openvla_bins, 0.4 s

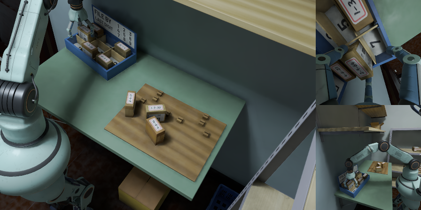R -407 -385 1483, -8 63 77, -97 -23 9, 102, tips 0 -62 146, 48 27 147, -51 30 146. Base. Camera 1047, 8 -63 -78

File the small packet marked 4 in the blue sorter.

127 139 141 128 128 128 179 128 128 128 128 128 128 128 128 128 128 128 128
